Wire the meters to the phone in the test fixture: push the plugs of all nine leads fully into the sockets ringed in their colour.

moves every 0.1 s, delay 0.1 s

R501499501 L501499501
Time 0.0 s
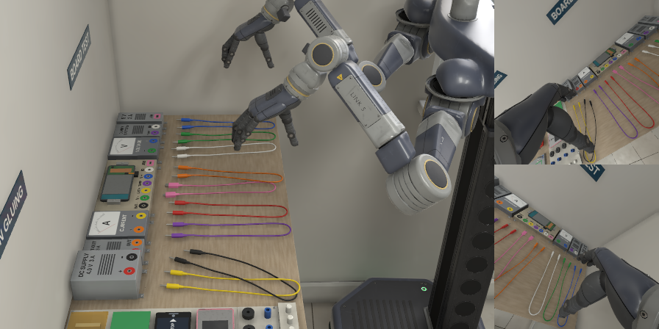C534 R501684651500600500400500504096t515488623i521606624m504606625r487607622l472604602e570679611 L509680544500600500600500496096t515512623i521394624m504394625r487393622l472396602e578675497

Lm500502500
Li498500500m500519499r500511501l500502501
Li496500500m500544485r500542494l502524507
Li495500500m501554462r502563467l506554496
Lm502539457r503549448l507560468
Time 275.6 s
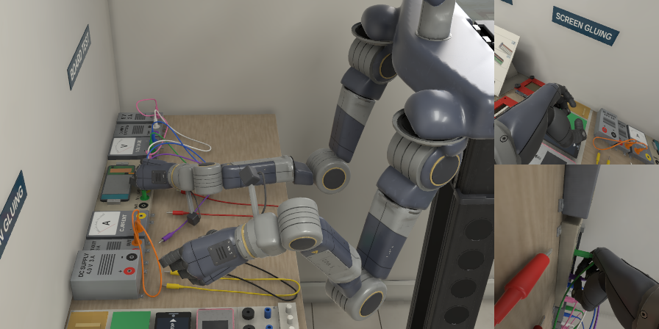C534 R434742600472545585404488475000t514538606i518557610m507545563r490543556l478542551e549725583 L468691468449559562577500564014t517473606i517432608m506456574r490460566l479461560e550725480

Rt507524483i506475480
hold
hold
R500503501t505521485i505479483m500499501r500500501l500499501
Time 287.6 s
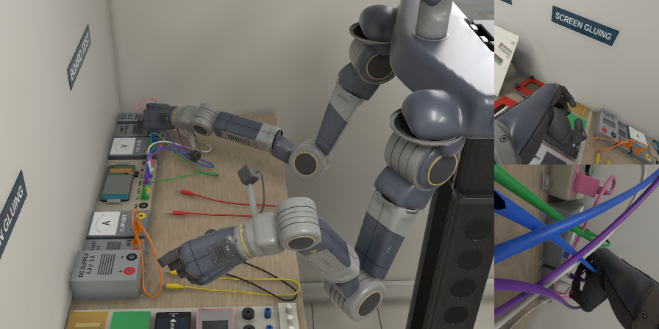C534 R432734663475537589403495475000t517536606i519556608m507545562r490543556l478542551e540723592 L468691469449559562577500564014t517473606i517432608m506456574r490460566l479461560e550725480

R501505500
R502503499
R503501498
R501500500
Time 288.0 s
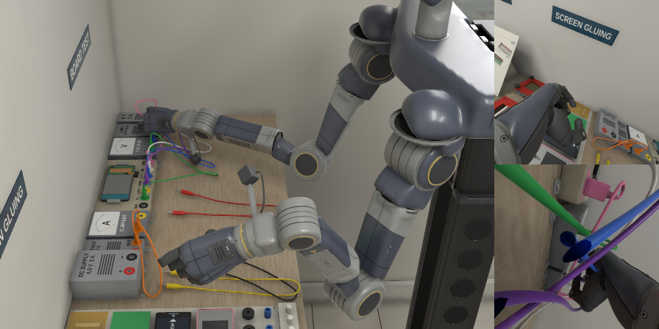C534 R433737663475536590403494475000t517536606i519556608m507545562r490543556l478542551e541723592 L468691469449559562577500564014t517473606i517432608m506456574r490460566l479461560e550725480

R499500503
R500501502
R502501500
R502501499
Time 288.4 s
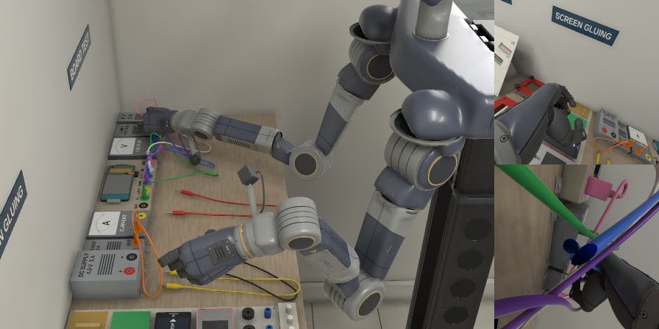C534 R432737663475536590403494475000t517536606i519556608m507545562r490543556l478542551e540723592 L468691469449559562577500564014t517473606i517432608m506456574r490460566l479461560e550725480

R501502500
hold
Rt501508497i501492496
Rt502509496i502491495
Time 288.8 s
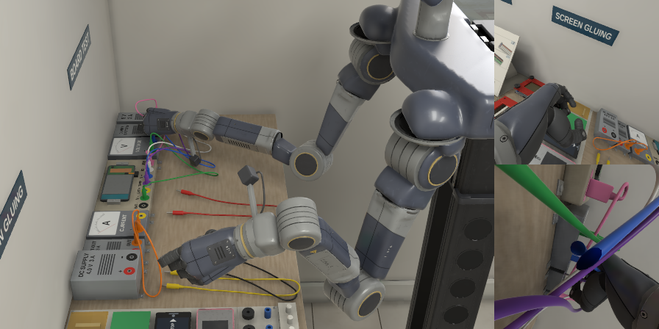C534 R432737663475536590403494475000t517536606i519556608m507545562r490543556l478542551e540723592 L468691469449559562577500564014t517473606i517432608m506456574r490460566l479461560e550725480

Rt502510495i502490494
R502501501500500499500t502514493i503487492m500500501
R502501501498500494500t503521487i504481486r500500501l501499501
R502502502497500490500t504523485i505479484
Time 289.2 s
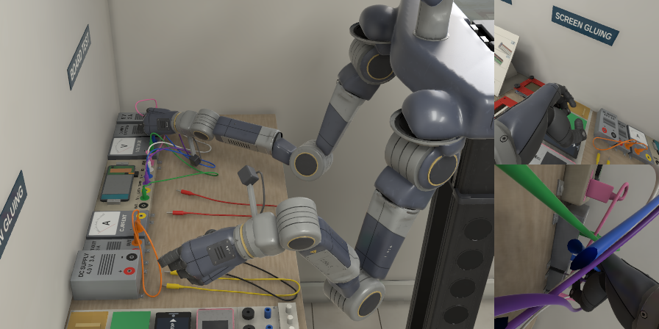C534 R432737663476538589403498475000t517537606i518557608m507545563r490543556l478542551e540722592 L468691469449559562577500564014t517473606i517432608m506456574r490460566l479461560e550725480

R502504502498500492500i505478484
R503508501i505477483r500500499l500500499
R504510501m500500499
R504510501t504523484
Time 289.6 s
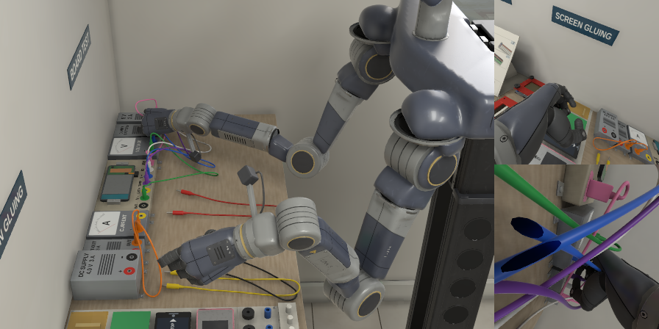C534 R432739663478541589403503475000t517537606i518557608m507545563r490543556l478541551e538722593 L468691469449559562577500564014t517473606i517432608m506456574r490460566l479461560e550725480

R504512501
R504515501
R504517502
R505519502
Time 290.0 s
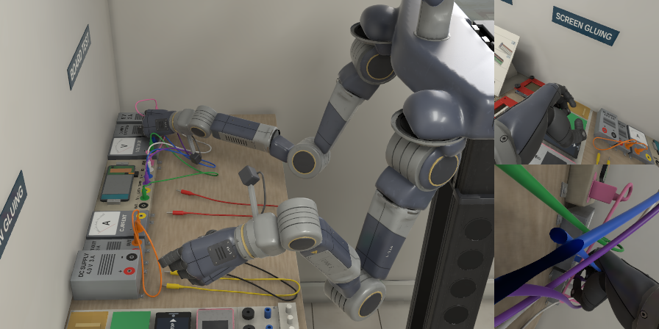C534 R432740663478540589403502475000t515538606i518557609m507545562r490543556l478541551e538722593 L468691468449559562577500564014t517473606i517432608m506456574r490460566l479461560e550725480

R505521502e501500497
R504522502
R504517502
R504516502
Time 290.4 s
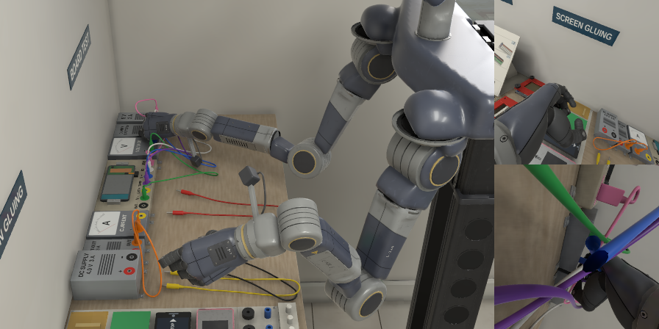C534 R433741663477540589403501475000t514538605i518557609m507545562r490543556l478541551e538722592 L468691468449559562577500564014t517473606i517432608m506456574r490460566l479461560e550725480

R502509502
R501503502
R501502502
R501502501
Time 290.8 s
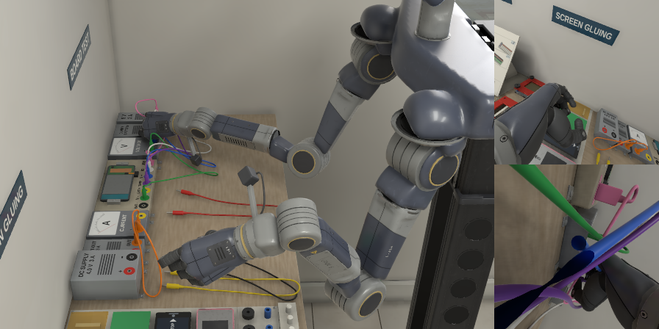C534 R433741663478541589403503475000t515538605i518557609m507545562r490543556l478541551e538722593 L468691469449559562577500564014t517473606i517432608m506456574r490460566l479461560e550725480

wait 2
R501502501t505522485
R502500500t505516490i504483487m500499503r500499502l500499501
R503496494t503502497i501496495m500499506r500499504l501499503
R505491488t502493502i499506499m500498508r500497507l501498507
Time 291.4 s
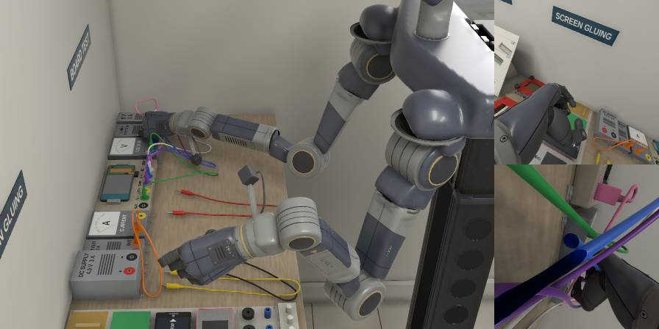C534 R433741663479541589403503475000t516538606i518557609m507545563r490543556l478541551e538722593 L468691469449559562577500564014t517473606i517432608m506456574r490460566l479461560e550725480

R505483485t501491501i499508499m500499505r500498507l501499505
R505477485t500491501i499508500r500499505
R503481492t500496500i500503500m500500502l500500502
R501488496m500500504r500500502
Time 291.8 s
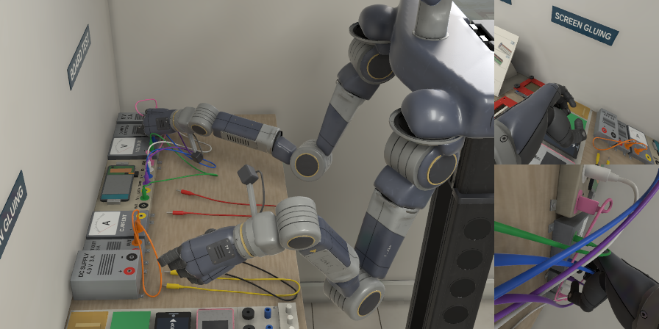C534 R434734657479541589403504475011t518528607i517566608m507543571r490540565l479539557e540723591 L468690469449559562577500564014t517473606i517432608m506456574r490460566l479461560e550725480

Rt500501500l500500502
hold
hold
hold
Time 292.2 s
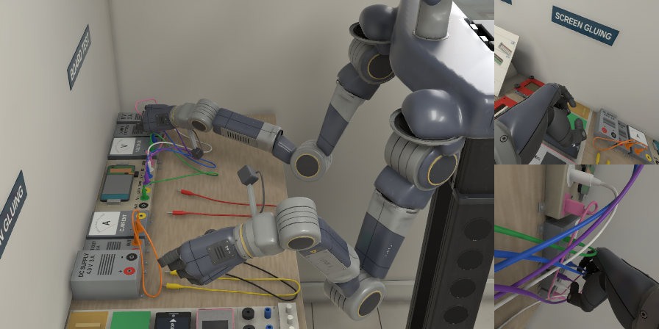C534 R434732657479541589403504475010t518529607i518565608m507543574r490540566l479539559e540722591 L468691469449559562577500564014t517473606i517432608m506456574r490460566l479461560e550725480

R508491496496503499500 L503504493498496498500t500495500i500505500
R515482491491506498500 L504510486495491495500
R521475485486509498500 L506516479493486492500t500499500i500501500
R525471481483513498500 L507520475491482490500t501495498i501505498m500500499r500500499l500500499
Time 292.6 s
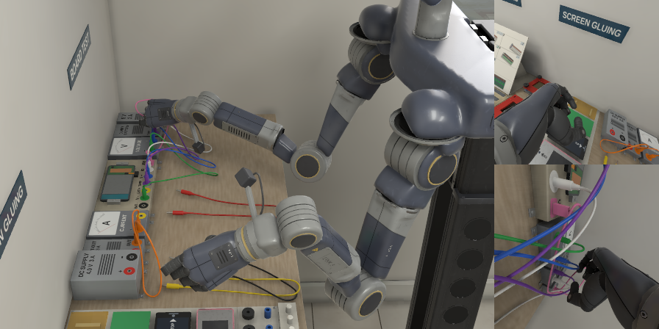C534 R440726653487552584402503482010t518529607i518565608m507543574r490540566l479539559e539722588 L469695463446566552569499573009t517470606i518436608m506456574r490460566l479461560e552725480

R522472480480515498500 L506521473491481489500t501500500i500502500m499500500r500499500l501500500
R517475480479515498500e474481482 L505521473492481489500t501498498i501505498m500500499r500500499l500500499
R515477481478515499500 L505522473493481488500t501491496i502510495m500500497r500500497l500499498
R514478482478516501500 L505522472494481487500t500501501i500499501m500500501r500500501l500500501
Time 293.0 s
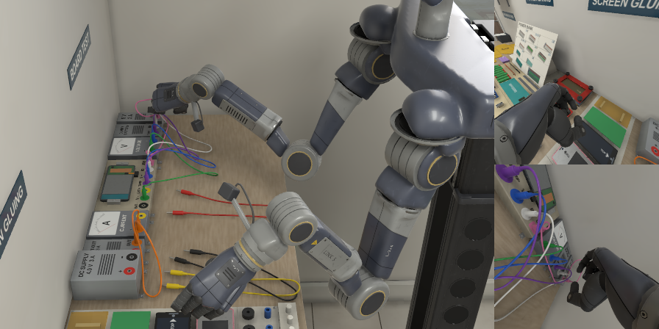C534 R448717645502573569400503500010t518529607i518565608m507543574r490540566l479539559e533717583 L471704451446579530548499588004t518467605i518440606m506456573r490460565l479461559e553726481

R514478483479516502500 L505521472495481486500t499503502m500500502l500500501
R515478483479515503500 L505520473496482487500r500500502
R515479483479515504500 L504517476497484489500
R515479483479515505500 L504514481498487491500
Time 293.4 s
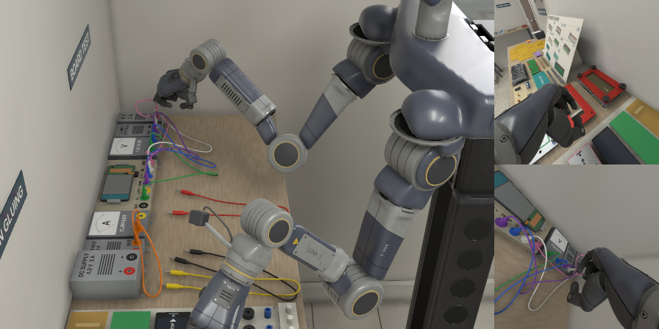C534 R454709636511591540403502523010t518529607i518565608m507543574r490540566l479539559e524709578 L473714438458590511522498597006t518468606i518438608m506456574r490460566l478461559e550725481

R516479483480515507500 L503509487499491493500
R516480483481515508500 L502506492499495495500
R517480484481515509500e494483484 L501502496499497498500
R517480484481515510500 L501500500500499500500
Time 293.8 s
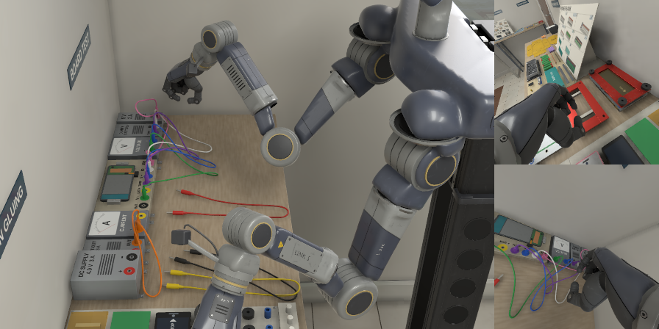C534 R461699626504600506411501546010t518529607i518565608m507543574r490540566l479539559e519699570 L473718433465594505510499600006t517468606i518438608m506456574r490460566l478461559e547724479

R517481483482515510500
R517482482483515511500
R518481482484515513500 L501500500
R518481482484515514500
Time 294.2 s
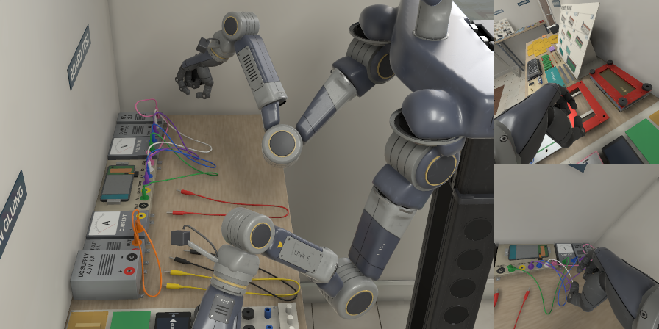C534 R466692618487598483422501563010t518529607i518565608m507543574r490540566l479539559e519696565 L473718433465594505510498599006t517468606i518438608m506456574r490460566l478461559e547724480

R518482482485515514500
R518483482486515515500
R518483481487514516500
R518482481488514517500
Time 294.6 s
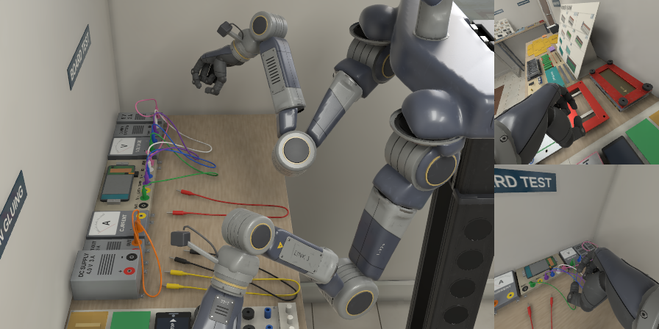C534 R474683607457584468440500580010t518529607i518565608m507543574r490540566l479539559e528696553 L473718433465594505510498599006t517468606i518438608m506456574r490460566l478461559e547724480

R518483480488515517500
R518484480489515518500e548517480
R518484480491515519500
R518484480492515519500
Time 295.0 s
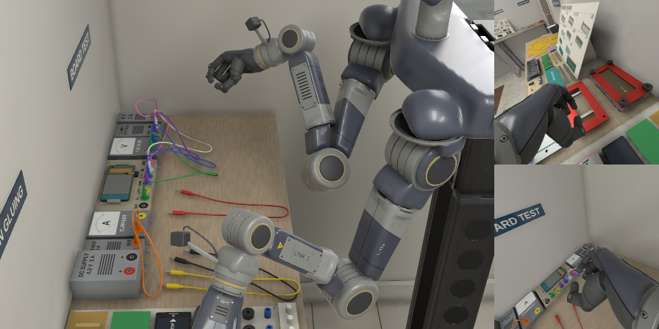C534 R480675598429563469460500592010t518529607i518565608m507543574r490540566l479539559e548703545 L473718433465594505510498599006t517468606i518438608m506456574r490460566l478461559e547724480

R515486483493512516500
R511489487495510513500
R507493491497507510500
R505495494498504506500
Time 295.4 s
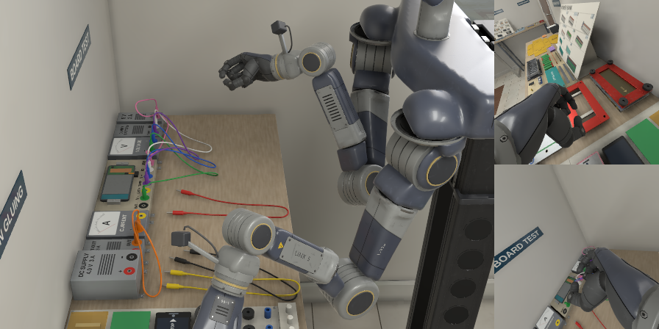C534 R484669593414546477474500597010t518529607i518565608m507543574r490540566l479539559e564711548 L474718433465594505510498599006t517468606i518438608m506456574r490460566l478461559e547724480

R503497498498502503500
hold
R501500500500500500500
hold
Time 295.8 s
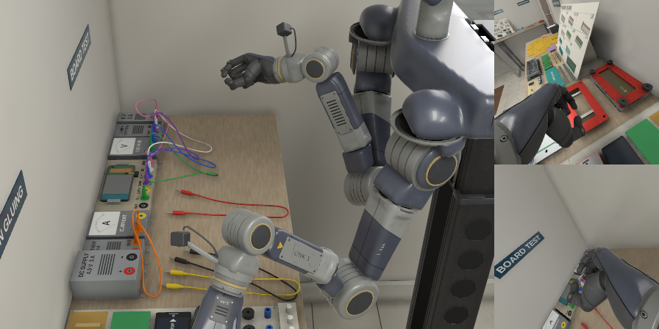C534 R485668591412542479477500597010t518529607i518565608m507543574r490540566l479539559e569714551 L473718433465594505510498599006t517468606i518438608m506456574r490460566l478461559e547724480

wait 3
R502500502
hold
R501500502
hold
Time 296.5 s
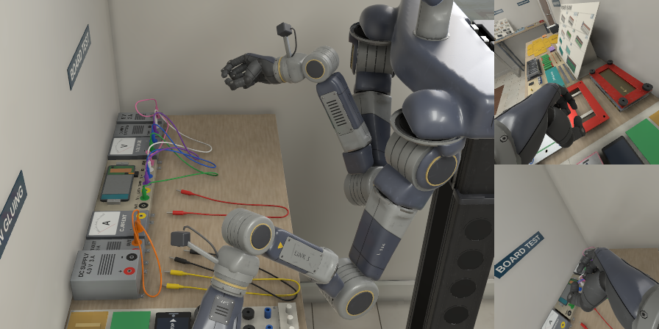C534 R485668591412542479477500597010t518529607i518565608m507543574r490540566l479539559e569714551 L473718433465594505510498599006t517468606i518438608m506456574r490460566l478461559e547724480

hold
hold
B500497500
B500489500
B500477500
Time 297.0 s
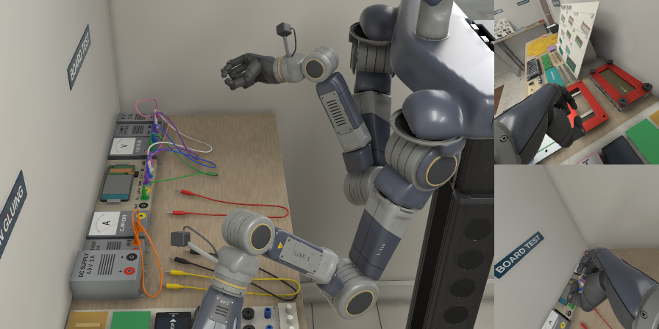C534 R485668592412542479477500597010t518529607i518565608m507543574r490540566l479539559e569714553 L473719434465594505510498599006t517468606i518438608m506456574r490460566l478461559e547724481

L501497505 B500466500
B499456500
B499447500
B499440500
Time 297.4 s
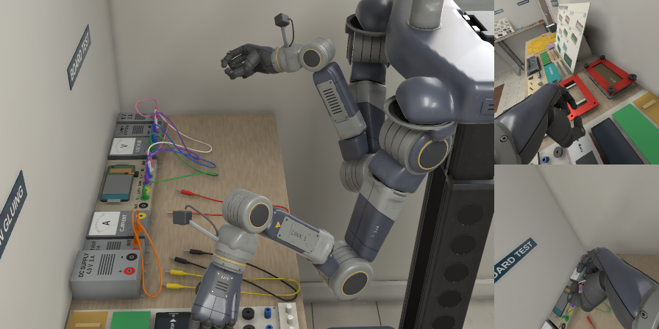C534 R484668608412542479477500597010t518529607i518565608m507543574r490540566l479539559e568714565 L473718450465594505510498599006t517468606i518438608m506456574r490460566l478461559e547724494

B499437500
B499436500
B499437500
B499439500
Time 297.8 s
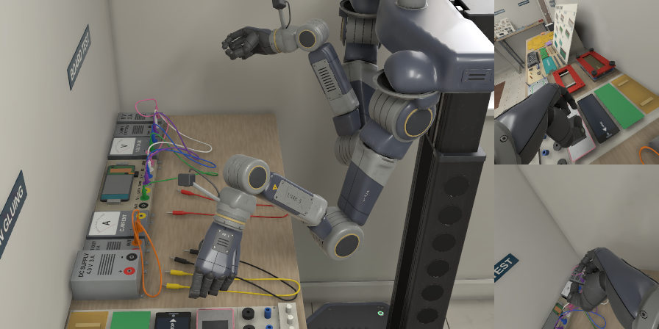C534 R484668640412542479477500597010t518529607i518565608m507543574r490540566l479539559e568714599 L473718481465594505510498599006t517468606i518438608m506456574r490460566l478461559e547724528

B499444499
B500451499
B500460500
B500471500
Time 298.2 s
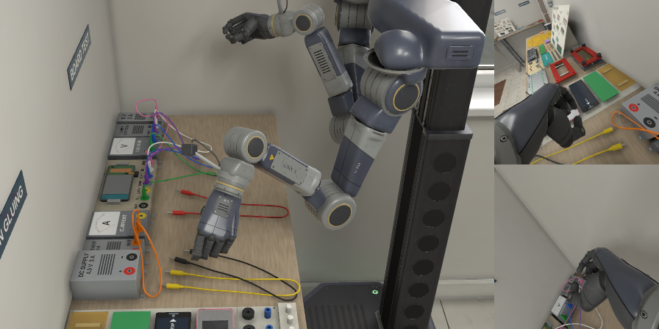C534 R484668661412542479477500597010t518529607i518565608m507543574r490540566l479539559e568714617 L473718502465594505510499599006t517468606i518438608m506456574r490460566l478461559e546724546

B499482500
R502499496
hold
hold
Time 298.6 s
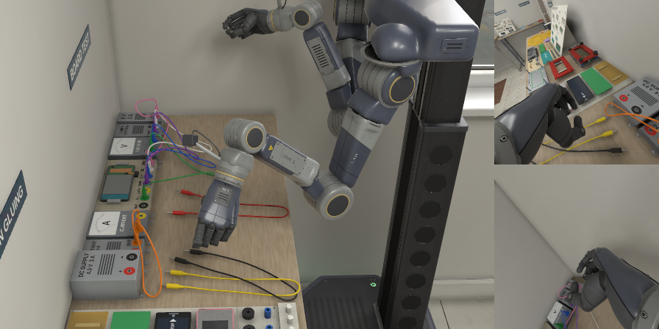C534 R484668667412542479477500597010t518529607i518565608m507543574r490540566l479539559e568715626 L473718508465594505510499599006t517468606i518438608m506456574r490460566l478461559e546724554

hold
hold
hold
hold
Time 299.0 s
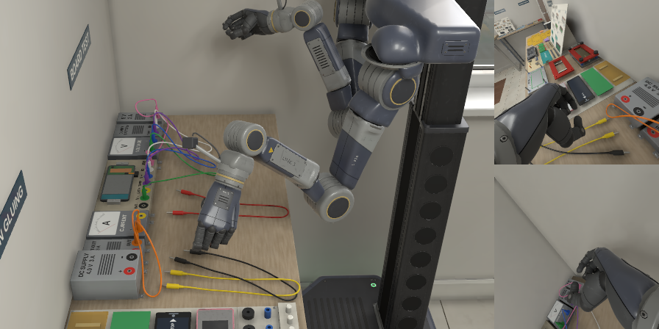C534 R484669666412542479477500597010t518529607i518565608m507543574r490540566l479539559e568715626 L473718507465594505510498599006t517468606i518438608m506456574r490460566l478461559e546724554

hold
hold
hold
L501508501500500503500
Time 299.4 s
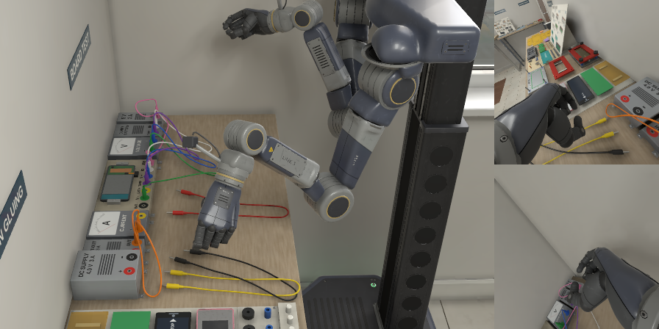C534 R484668666412542479477500597010t518529607i518565608m507543574r490540566l479539559e568715626 L473718507465594505510498599006t517468606i518438608m506456574r490460566l478461559e546724554

L502518501501500507500
L503527500501500511500
L503532499501500513500
L503530500501500512500
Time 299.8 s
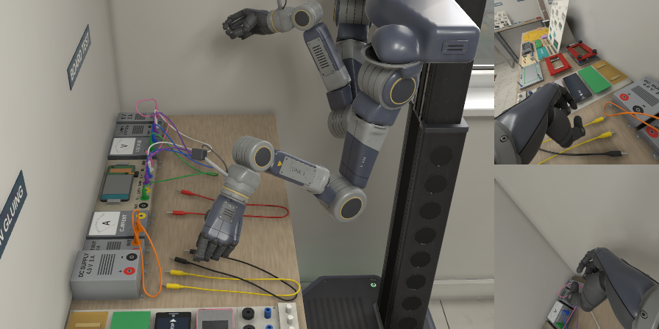C534 R484669666412542479477500597010t518529607i518565608m507543574r490540566l479539559e568715626 L473727507454589506511498599006t517468606i518438608m506456574r490460566l478461559e554727558

L503524501501500509500
L502516500500500506500
L501509500500500504500
L501503501
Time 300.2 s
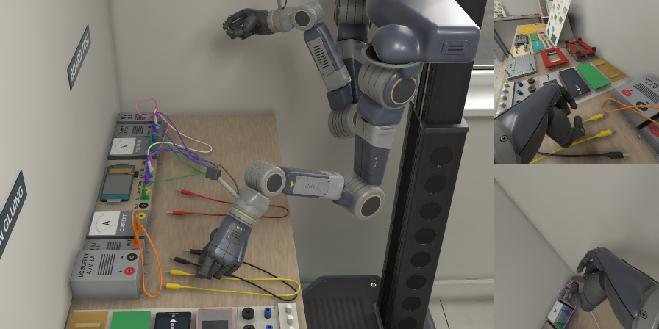C534 R484668666412542479477500597010t518529607i518565608m507543574r490540566l479539559e568714626 L473736507444582507511498599006t517468606i518438608m506456574r490460566l478461559e566730563

hold
L501499501
hold
L499500501
L493507502499499496500
L487515502499499491500
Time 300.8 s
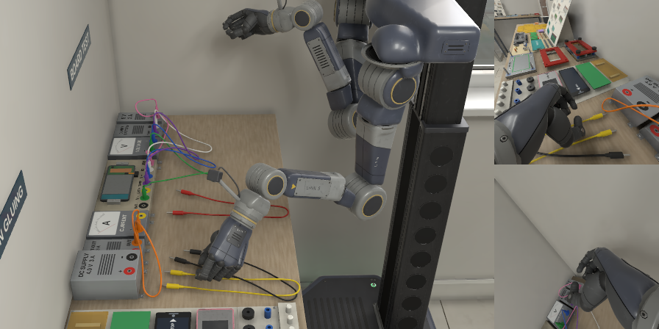C534 R484668666412542479477500597010t518529607i518565608m507543574r490540566l479539559e568715626 L473737507443582508511498599006t517468606i518438608m506456574r490460566l478461559e567730564

L483523503499500489500
L482527503499500489500
L488523502499500493500
L494516501
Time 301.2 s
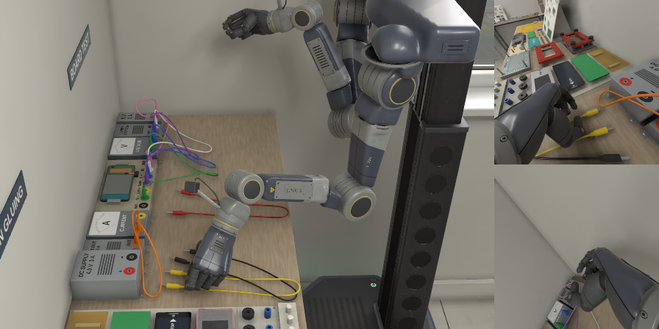C534 R484669666412542479477500597010t518529607i518565608m507543574r490540566l479539559e568714626 L465749508457590506510498599006t517468606i518438608m506456574r490460566l478461559e559728561

L492508502
L488503503
L488501502
L492501501
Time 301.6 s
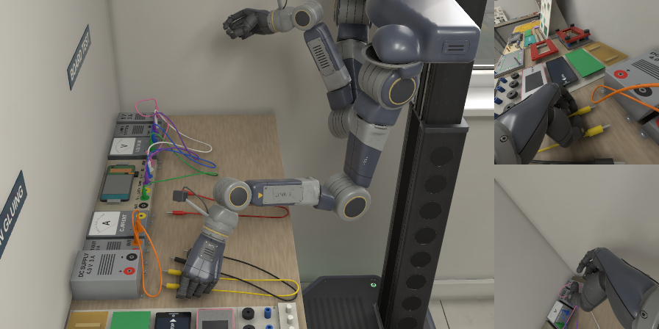C534 R484668666412542479477500597010t518529607i518565608m507543574r490540566l479539559e568714626 L462752508458591506510498599006t517468606i518438608m506456574r490460566l478461559e557728560

hold
hold
Lt500501501
Li499499500
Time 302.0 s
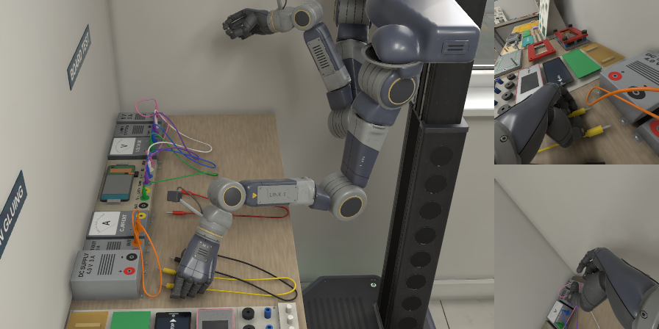C534 R484668666412542479477500597010t518529607i518565608m507543574r490540566l479539559e568715626 L459752508458590505510499599006t517468606i518438608m506456574r490460566l478461559e555727560

Lt500496500i500504500
Lt500495500i500505500
hold
Li501505500
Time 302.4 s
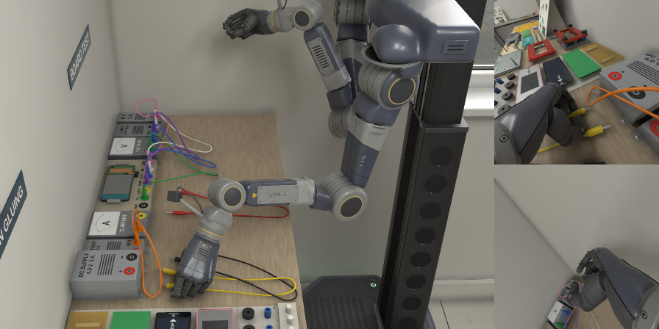C534 R484668666412542479477500597010t518529607i518565608m507543574r490540566l479539559e568715626 L460752508458590505510499599002t518466606i518441608m506456574r490460566l478461559e555727560

Lt500498498i501504498m500500499r500500499
Lt501492495i502509495m500500497r500500497l501500497
Lt502486492i503513492
L502496501t501491495i501509495m500500497r500500497
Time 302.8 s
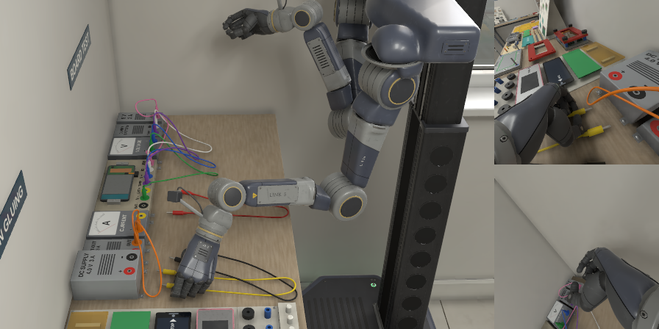C534 R484669666412542479477500597010t518529607i518565608m507543574r490540566l479539559e568715626 L460752508458591506510499600000t518465606i519443607m506456573r490460565l479461559e555727560

L504492501t501493497i502507497m500500497r500500497l501499498
L509491500t500495498i501505498m500500497r500500497l501499498
L516492499m500500497r500500497l500500498
L521493498m500500497r500500497l500500498
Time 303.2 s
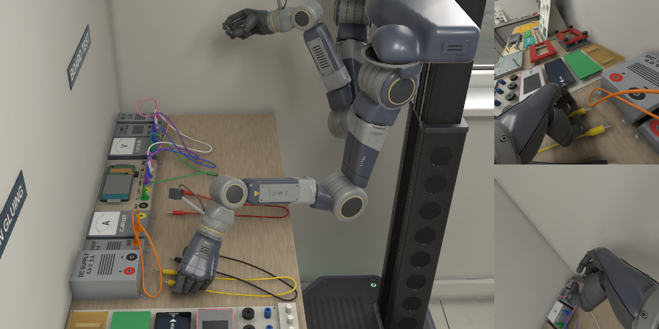C534 R484669666412542479477500597010t518529607i518565608m507543574r490540566l479539559e568715626 L461750508458591506510499599000t517464606i519443608m506456569r490460561l479460555e556728560

L522492499t501495497i501506497m500500497l500500498
L517493500
L511495500m500500497r500499498l500499498
L506497500
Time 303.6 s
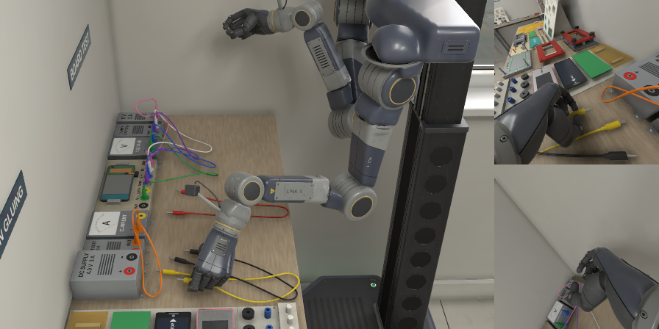C534 R484668666412542479477500597010t518529607i518565608m507543574r490540566l479539559e568714626 L470748507458590506510499600000t517465606i519444607m506456565r490460558l479460553e562729562

hold
Lm500499499r499499499l500499499
hold
L499497501
L492491501500499500500r500498499
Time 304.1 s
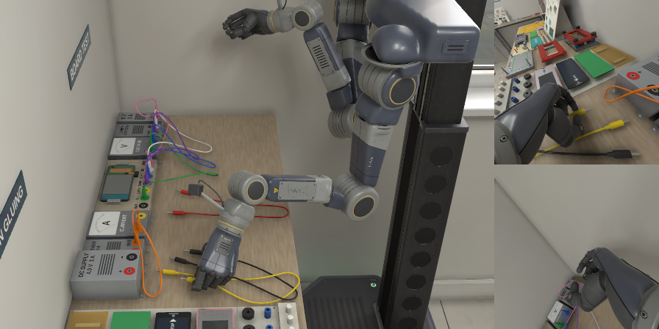C534 R484668666412542479477500597010t518529607i518565608m507543574r490540566l479539559e568715626 L471747507458591506510498600000t517465606i519444607m506455563r490459556l478458551e562729562

L483483501500498501500
L473475502500497501500
L466468502500496501500
L463465502500496502500
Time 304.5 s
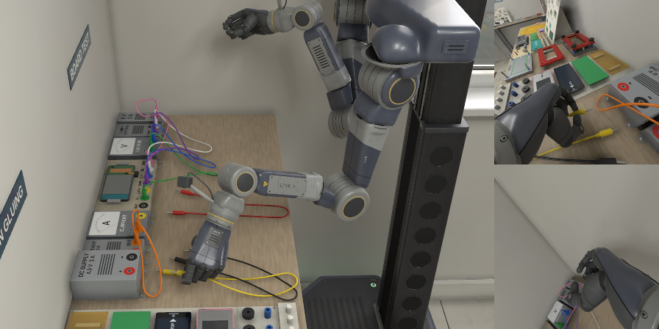C534 R484668666412542479477500597010t518529607i518565608m507543574r490540566l479539559e568715626 L462739508457590504506498600000t517465606i519444607m506455563r490457556l478458551e550726558

L464465502500496502500
L465465503500496502500
L465464503500495502500e462474490
L467462505500494502500
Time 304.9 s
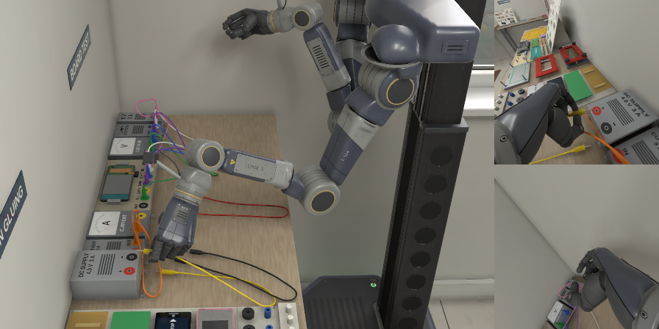C534 R484669666412542479477500597010t518529607i518565608m507543574r490540566l479539559e568715626 L447726508455589502501498600000t517465606i519444607m506455563r490457556l478458551e537719555

L471460506500492501500
L474458510500493499500
L477459513499495497500
L484469519498504491500
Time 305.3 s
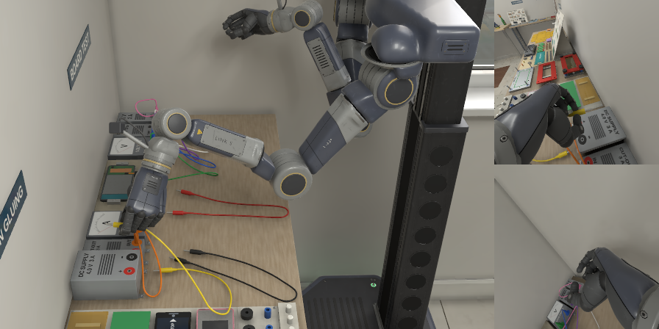C534 R484669666412542479477500597010t518529607i518565608m507543574r490540566l479539559e569715626 L432707511455589497490498599000t517465606i519444607m506455563r490457556l478458551e517701554

L492482523498514486500t501494497
L498493522499520484500
L502500520499521484500
L503503520497522484500
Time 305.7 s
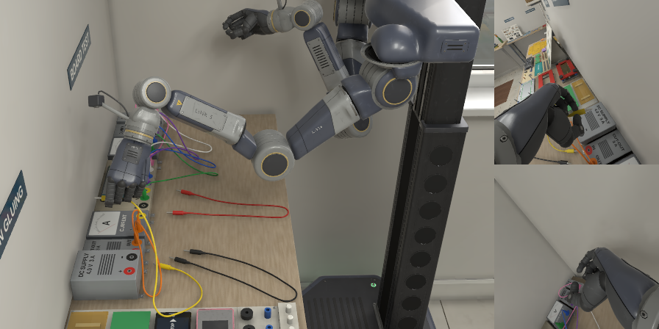C534 R484669666412542479477500597010t518529607i518565608m507543574r490540566l479539559e569715626 L429701519471596501507501600000t517465606i519444607m506455563r490457556l478458551e512694554

L503504520496522485500t501495498
L504505520494521486500
L505505521493521487500
L505505521492521487500
